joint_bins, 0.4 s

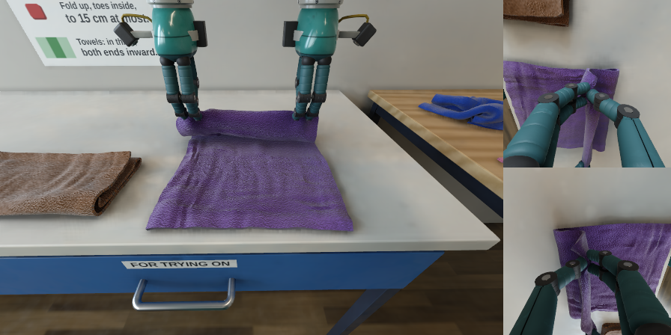R joints 91 35 -82 69 93 -80 -129, 541 -93 907, 0 0 -100, -100 -1 0, 0, tips 0 -7 146, 12 7 147, -12 7 146. L joints 94 38 -90 72 -81 76 52, 538 109 908, 0 1 -100, 100 0 0, 0, tips 0 7 146, 12 -4 146, -12 -6 147. Torso joints 487. Base. Head 0 39. Camera 190 0 1056, 78 0 -63, 0 -100 0

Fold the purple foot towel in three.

129 132 128 137 127 128 133 0 128 128 128 128 128 128 128 128 128 129 132 128 136 127 127 133 0 128 128 128 128 128 128 128 128 128 128 127 128 128 128 128
